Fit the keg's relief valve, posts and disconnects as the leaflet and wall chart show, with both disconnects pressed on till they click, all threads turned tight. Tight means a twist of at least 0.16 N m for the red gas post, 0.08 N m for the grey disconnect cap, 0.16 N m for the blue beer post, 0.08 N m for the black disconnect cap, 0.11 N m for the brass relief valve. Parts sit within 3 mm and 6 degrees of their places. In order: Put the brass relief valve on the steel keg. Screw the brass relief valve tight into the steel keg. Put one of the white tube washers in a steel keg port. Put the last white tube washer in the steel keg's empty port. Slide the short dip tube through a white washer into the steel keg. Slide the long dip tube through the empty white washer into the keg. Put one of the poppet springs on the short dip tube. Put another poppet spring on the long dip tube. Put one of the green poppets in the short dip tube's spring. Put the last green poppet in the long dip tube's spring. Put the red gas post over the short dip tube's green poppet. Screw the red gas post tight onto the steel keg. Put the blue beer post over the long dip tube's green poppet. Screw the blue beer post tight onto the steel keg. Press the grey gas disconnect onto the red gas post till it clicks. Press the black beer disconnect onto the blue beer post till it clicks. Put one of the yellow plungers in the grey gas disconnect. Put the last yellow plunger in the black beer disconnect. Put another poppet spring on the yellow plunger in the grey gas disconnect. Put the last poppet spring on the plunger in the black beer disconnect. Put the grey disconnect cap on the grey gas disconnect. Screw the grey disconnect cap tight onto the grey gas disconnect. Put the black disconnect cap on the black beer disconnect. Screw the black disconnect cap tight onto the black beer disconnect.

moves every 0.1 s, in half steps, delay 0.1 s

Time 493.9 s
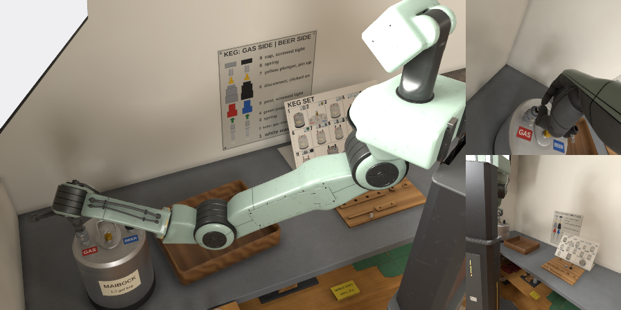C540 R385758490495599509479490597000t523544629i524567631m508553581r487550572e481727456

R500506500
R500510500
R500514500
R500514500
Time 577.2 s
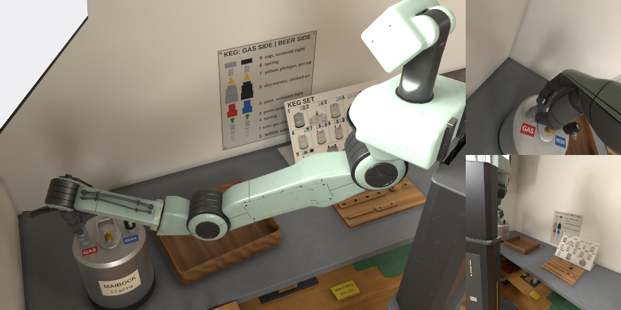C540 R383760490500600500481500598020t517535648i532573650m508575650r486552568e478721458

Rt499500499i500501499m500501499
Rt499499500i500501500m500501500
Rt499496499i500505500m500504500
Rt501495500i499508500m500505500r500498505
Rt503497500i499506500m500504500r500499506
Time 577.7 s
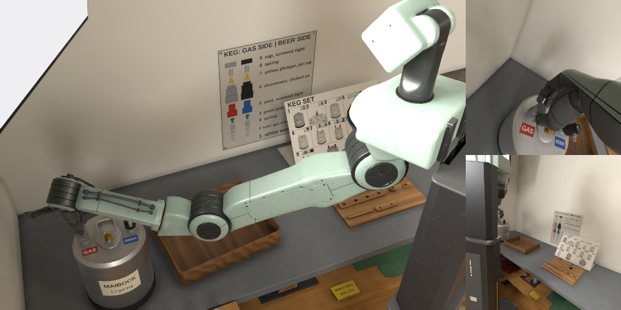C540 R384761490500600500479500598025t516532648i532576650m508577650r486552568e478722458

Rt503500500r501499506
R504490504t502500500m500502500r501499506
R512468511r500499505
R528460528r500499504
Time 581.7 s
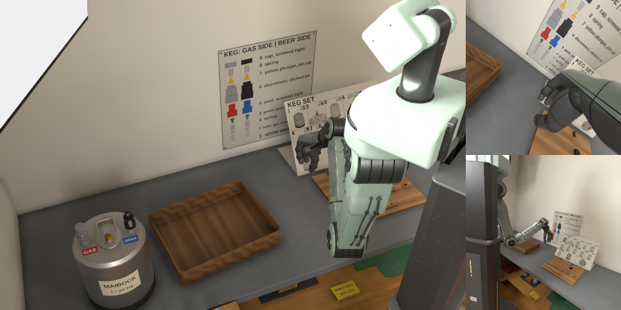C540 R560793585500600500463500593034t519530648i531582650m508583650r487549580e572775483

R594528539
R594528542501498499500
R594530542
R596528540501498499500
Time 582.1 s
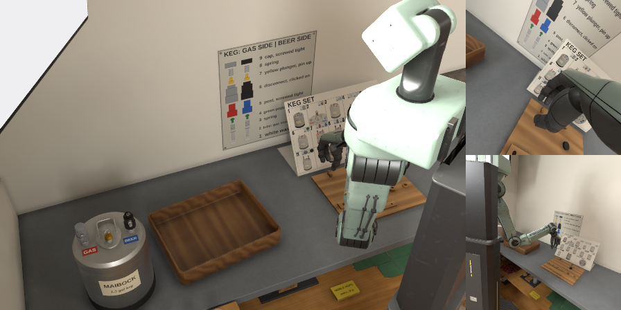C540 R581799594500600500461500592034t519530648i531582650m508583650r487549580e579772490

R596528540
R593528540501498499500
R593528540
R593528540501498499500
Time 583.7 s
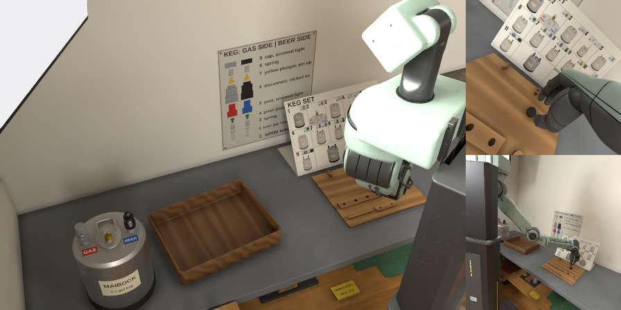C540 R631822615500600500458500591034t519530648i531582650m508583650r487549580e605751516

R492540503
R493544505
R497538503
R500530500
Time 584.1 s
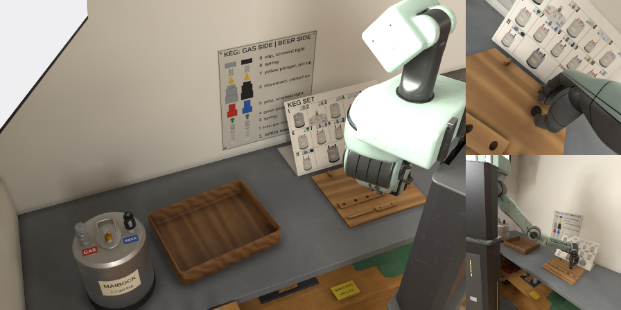C540 R629831616500600500458500591034t519530648i531582650m508583650r487549580e606748519

R501518499500500500500
hold
R500502500
Ri500498500m500499500
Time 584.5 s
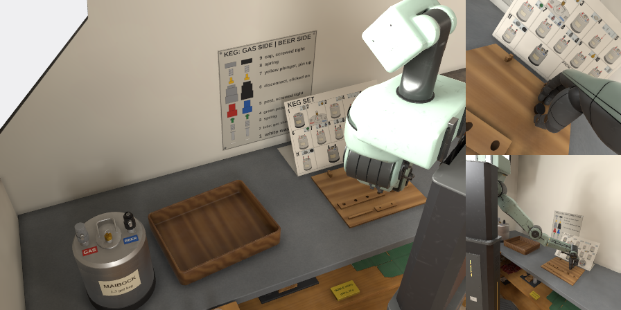C540 R630833616500600500458500591034t519530648i531582650m508583650r487549580e607747520

Rt501504500i500495500m500496500
Ri500495500
Ri500495500m500495500
Rt500503500i500495500m500495500
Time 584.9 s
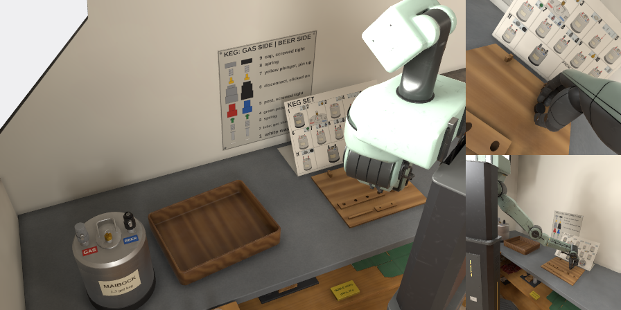C540 R629833616500600500458500591026t520533648i531577650m508579650r487549580e607746521

Ri500494500m500495500
Rt500498500i500499499m500495500
Ri500500499m500495500
Rm500495500
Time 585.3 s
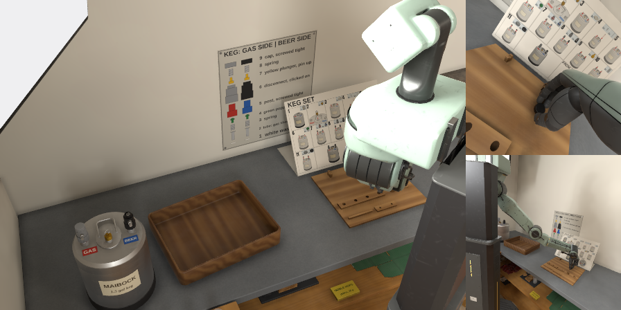C540 R629833616500600500458500591023t519532648i531575650m508573650r487549580e607746520

Rt500504500i500498500m500500499
Rt500509499i499496500m500500499r500500497
Rt500507499r500500496
hold
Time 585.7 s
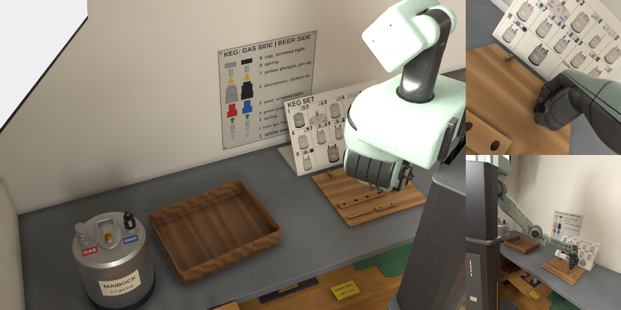C540 R630833616500600500458500591021t519534648i531574650m508573650r487549578e607746520

Rm500498499r500500497
Rt501504499r500500497
Rt501505499r500500497
Rt501504499r500501497
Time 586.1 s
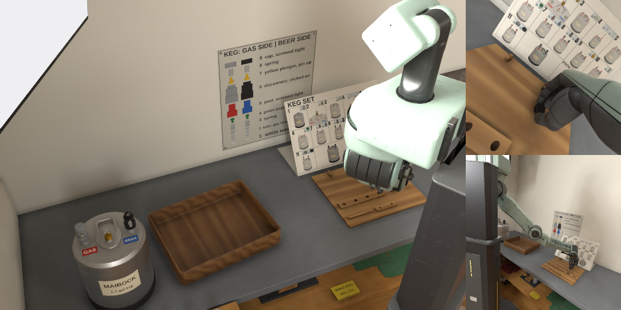C540 R629833616500600500458500591021t519533648i531574650m508573649r487549574e607746520

Rm500499500
R500492500r500501498e500490500
R500474500e499474499
R500458500e497466497
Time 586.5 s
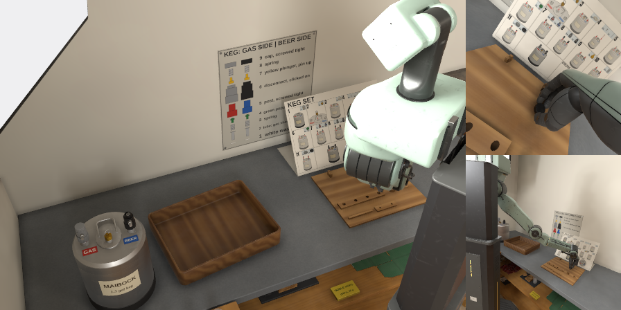C540 R630830616500600500458500591021t519533648i531574650m508573650r487550571e607744520

R499452499e497466495
R499454499e497464497
R500458500e500460500
R500468500e502454504
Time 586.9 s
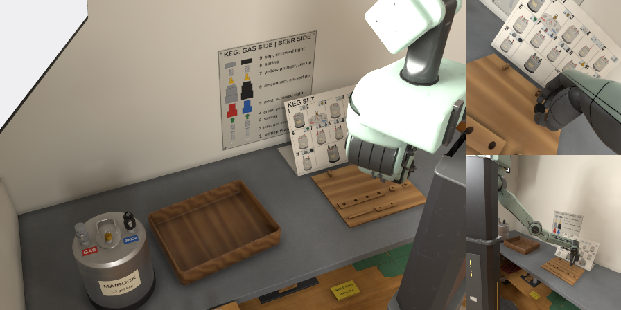C540 R629821616500600500458500591021t519533648i531574650m508573650r487550571e607738520

R500484500e505464507
hold
hold
hold
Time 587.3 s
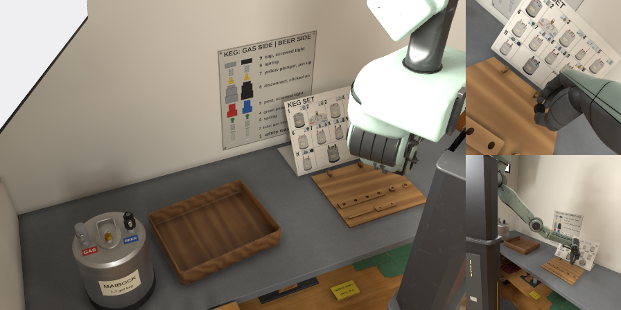C540 R629818616500600500458500591021t519533648i531574650m508573650r487550571e607731521

hold
R475494489500494500500
R449486479500486500500
R429482471500480500500
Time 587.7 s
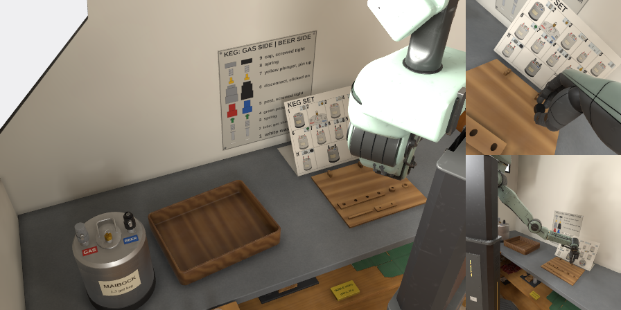C540 R626817614500600500455500589021t519533648i531574650m508573650r487550571e605734519

R419478468500478500500t500506499i500496498m500498499
R410478462500476500500r500501499
R406476461499474501500r500501498
R404476460499474501500t501507498i499495499m500497499r500501498
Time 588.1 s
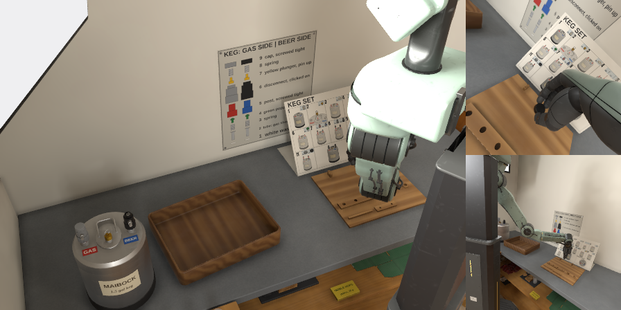C540 R605812606501600500438500578021t519534648i531574649m508573649r487551570e593747506

R403476461499474501500r500501498
R402476460499472501500
R403476461499472501500
R403476461499472501500
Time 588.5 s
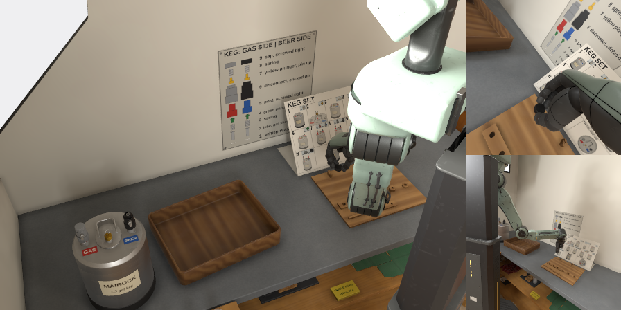C540 R584806597501600501423500564020t519534648i531574650m508572649r487552568e584753499

R403476461499474501500
R402474460497474503500
R403474458497472503500
R404476460499472501500
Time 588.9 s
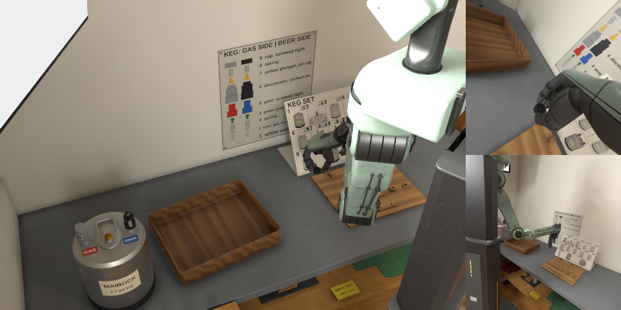C540 R562801588501600501412500547020t519534648i531574650m508572649r487552568e577756494

R403476461499474501500
R402474460499474501500
R402474460499472501500
R403474461499472501500
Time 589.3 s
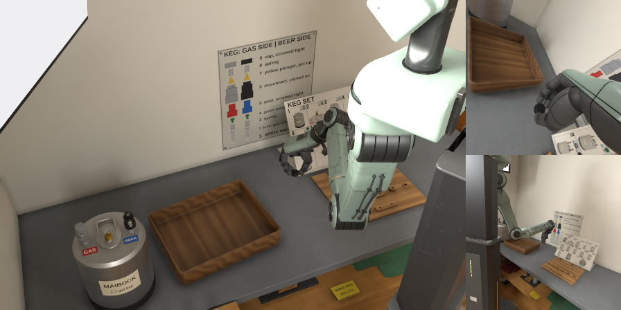C540 R543796580501600501405501531020t519534648i531574650m508572649r487552568e572757492

R403474461499474501500
R403476461499474501500
R404476460499474501500
R404472460499474501500
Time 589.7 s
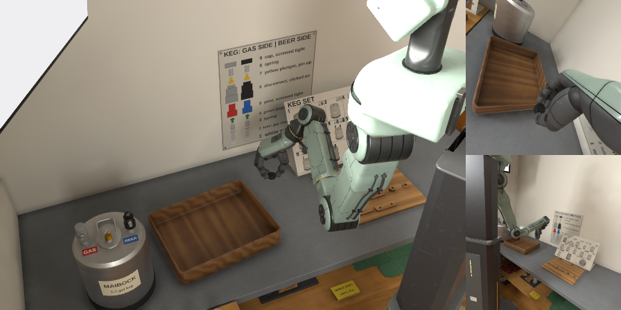C540 R522790571501600500401501511020t519534648i531574650m508572649r487552568e565757492

R406472458499472501500
R406472455499472501500
R407472454499474501500
R410468451497474503500
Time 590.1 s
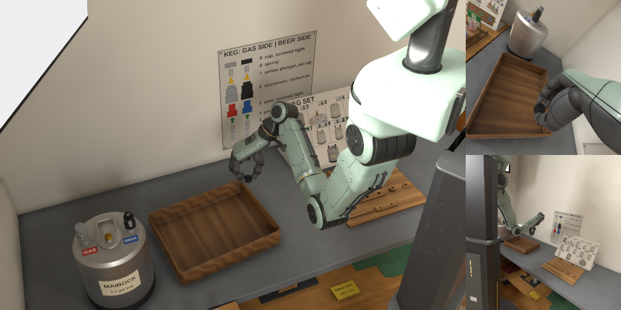C540 R498784561501600500401501488020t519534648i531574650m508572649r487552568e556755494

R412468448497474503500
R414468447500474503500
R416466444499474501500
R418464442499474501500
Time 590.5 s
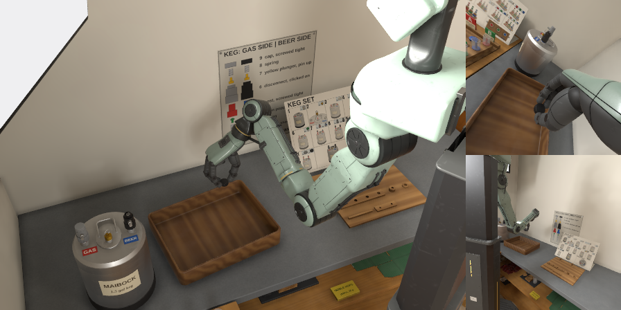C540 R481777550501600500405501470020t519534648i531574650m508572649r487552568e549753495

R419464443499474501500
R420464442499474501500t502506500m499498500
R420464439499474501500i499496499
R420464439499474501500t502505499m500499500r500499501
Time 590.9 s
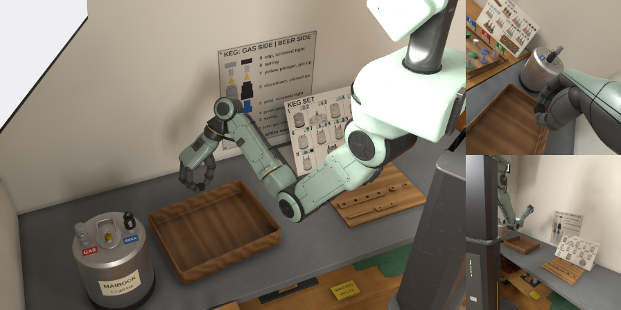C540 R463769537501600500413501451020t519533649i531573650m508572650r487552568e538750496

R420464442499474501500t501505499
R422464440499474501500t500506499r500499502
R422464440499474501500t500507499m500498499r500500501
R420462439499474501500i499495499
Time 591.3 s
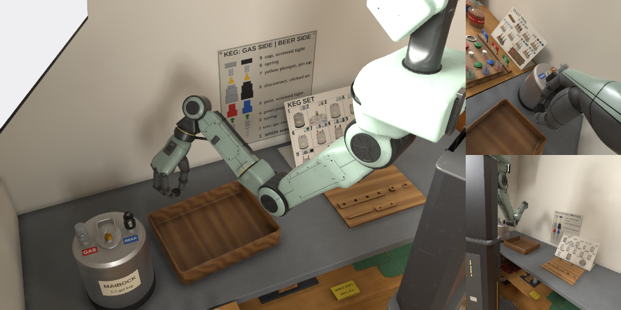C540 R445761523501600500424500434021t520533649i531574650m508572650r487551569e524743497

R420462439499476501500t501507498r500501499
R420464442501476501500
R420464442501474501500r500500498
R426466444499476501500
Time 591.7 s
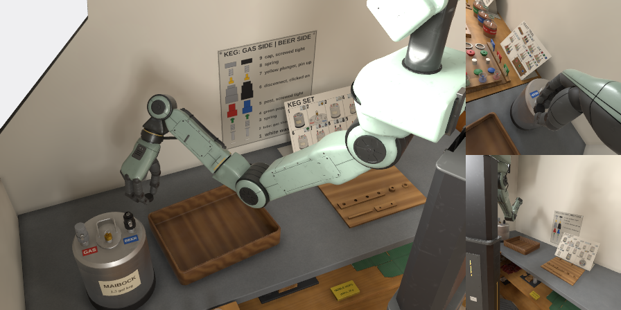C540 R427753510501600500439501421020t519534649i531574650m508572650r487552568e509733496

R436472451499478501500
R459490468500486503500
R484512488
R500518500
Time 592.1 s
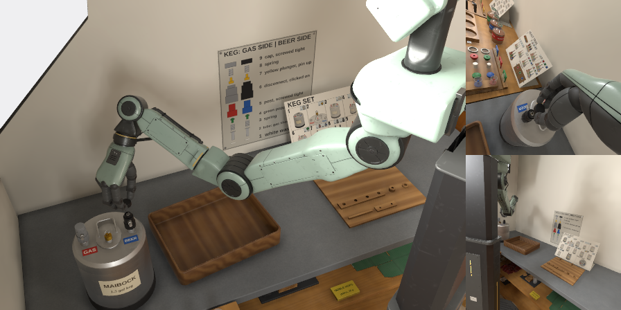C540 R415750501501600500450501413020t519534648i531574650m508572650r487551567e497723493

Rt500505499i500496498m500499499r500500501
Rr500500502
Rm500499500
Rt501505499i499497499r500499502
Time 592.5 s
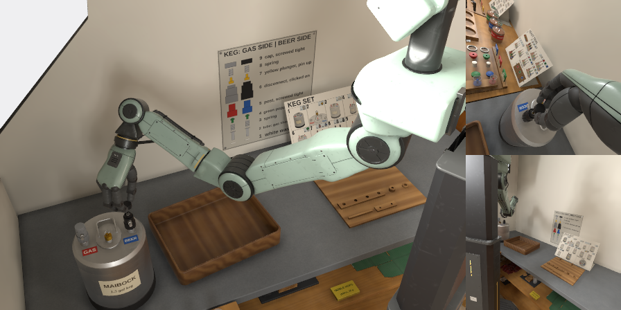C540 R416751501500600500450500413020t519533649i531573650m508572649r487551569e498724493

R500500500
hold
hold
R497514500
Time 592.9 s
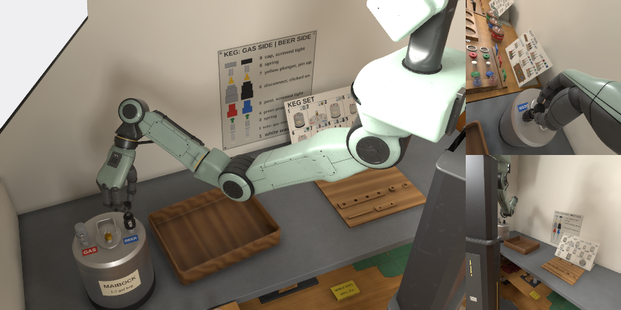C540 R416751501500600500450500413021t519533649i531574650m508573650r487550570e498724493

R494528500
R497530500
R500522500
hold
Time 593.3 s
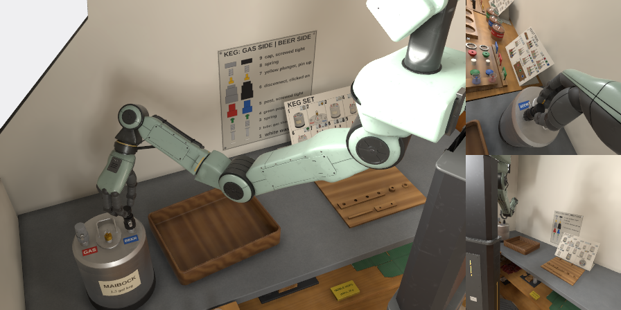C540 R415757501500600500450500413021t519533649i531574650m508573650r487550570e498724493

R500502500
hold
hold
hold
R501504501
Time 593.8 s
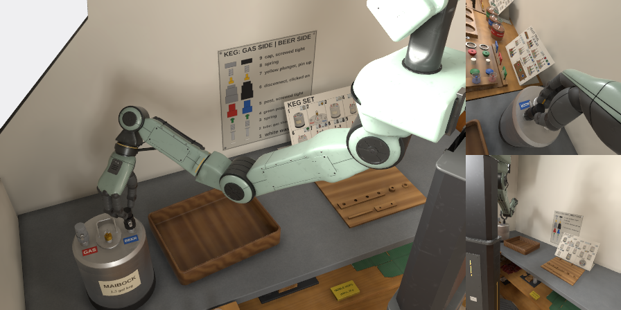C540 R415757501500600500450500413021t519533649i531574650m508573650r487550570e499725492

R501506501
R500508500
R500508500
R500506500
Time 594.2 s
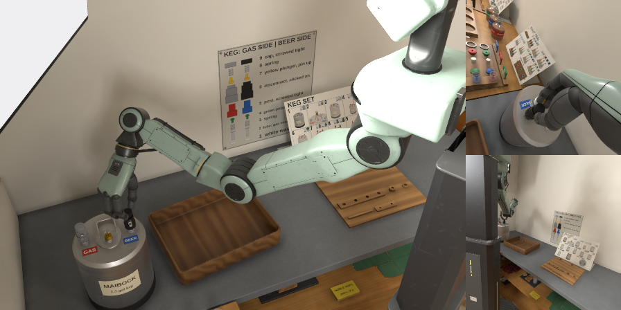C540 R415759501500600500450500413021t519533649i531574650m508573650r487550570e499725492

hold
hold
R499502501500532500500t501508499i499495499m500497499
R499502501500566500500t501508498r500501499
R501502499500576500500t501509498i499494499r500501498
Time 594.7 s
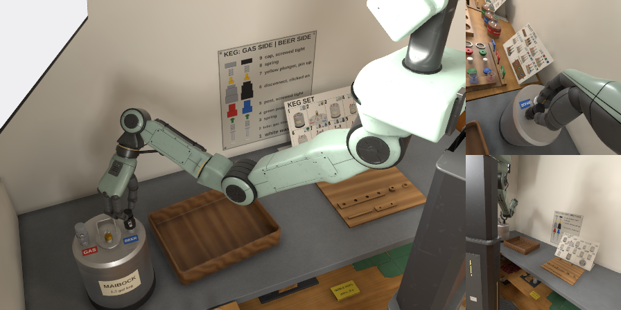C540 R415759501500600500436500423020t519534649i531574650m508572650r487550570e504732490

R501502499500580500500t501510497i499493498m500497498
R499502499500582500500t502512497m499496498
R499502499500582500500i499493498
R500502497501580501500r500501499
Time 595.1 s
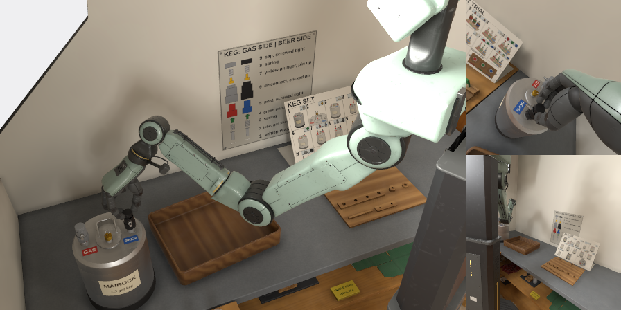C540 R415759501501600499406501467019t519534648i531573650m508571649r487551568e511740484

R500502497501580501500m500497499
R497502497501580499500
R497502497501578499500
R498502496503578500500
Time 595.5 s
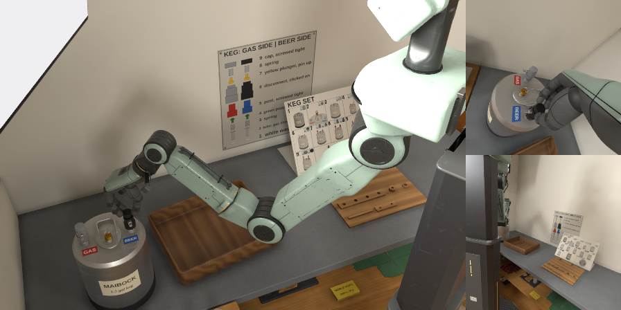C540 R415759502500600499404501528019t518534648i531573650m507571649r487552567e515746474

R498502496503580500500
R496502496501582499500
R496502496501584499500
R496502496501582499500
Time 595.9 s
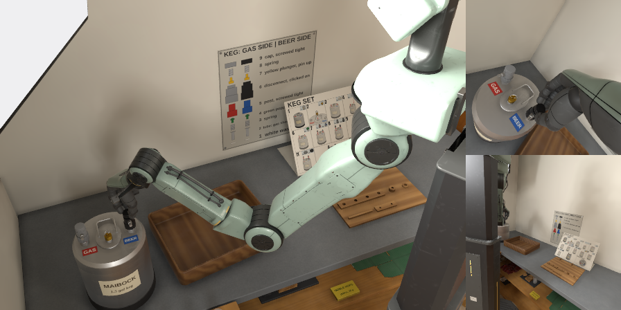C540 R416759502500600499445501583019t517534648i531572650m507571649r487552567e509743466

R496500496501582499500t505512497
R496500496501568499500t503507499i499497499m500498499
R498500496501538499500t500501500i500499500m500499500
R500500497501514499500t500499500i500501500m500500499
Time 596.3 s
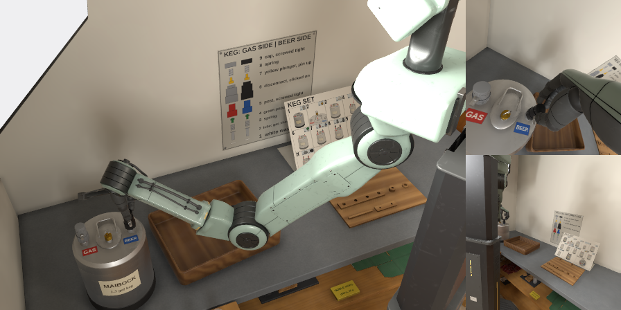C540 R416759501500600499496501600020t517534648i531573650m507573650r487552567e500735463

Rm500500499
R500500497500484500500t501499500i500501500
R499500499500450500500t501499500i500501500m500501500
R500502500500424500500t500496500i500504500m500503500
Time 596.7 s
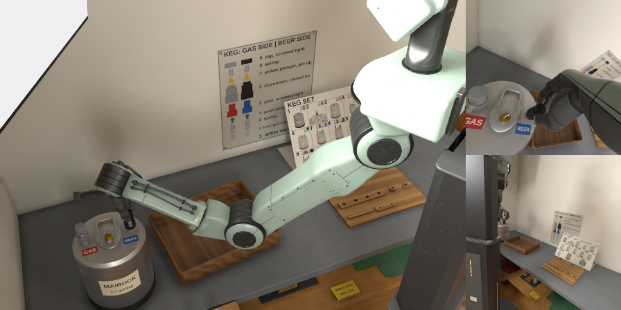C540 R416759501500600500494500600023t517533648i531575650m507574650r487552567e500736463

R501500499500418500500t500497500m500504500
R501500499499418501500t500499500
R500500500499420501500t501501500m500502500r500499502
R500500503499422501500t502502500i500502500m500503500r500498506
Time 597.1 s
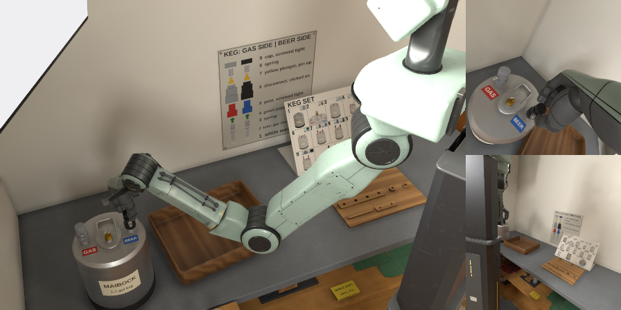C540 R416759501501600500438500578029t517530648i531578650m507578650r487552567e511744466

R500500503499422501500r500499506
R501502501497422500500m501501500r500499507
R501500501497422500500m501500500r500499506
R500500500497422500500t501500500r500498505
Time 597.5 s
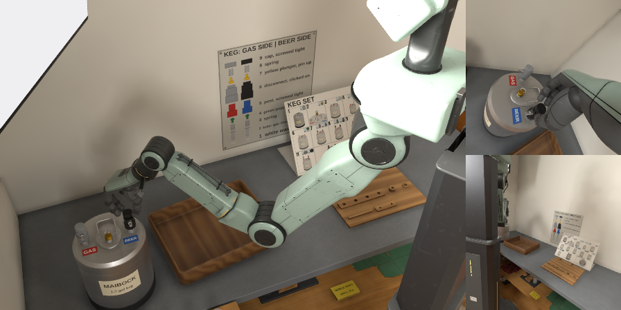C540 R416760501501600501404500528030t519532648i531580650m508581650r487550574e515746474

R500502500497420500500
R500500500497420500500
R501500501497420500500r500500501
R501500501497420500500
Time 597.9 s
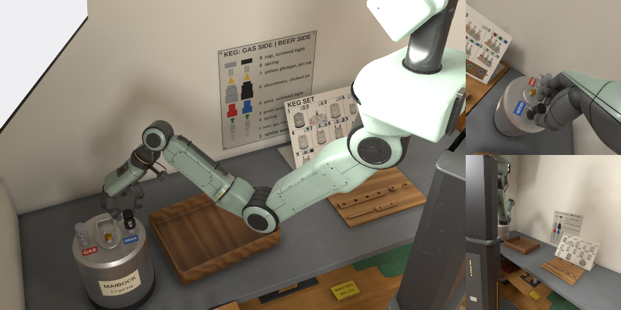C540 R416760501500600501408500460030t519532648i531580650m508581650r487548579e510739485

R500498503499420499500
R500498500499424499500
R500498500499436499500t500502500i499496500m500498500
R500498500499464499500t500504500i499494500m500495500
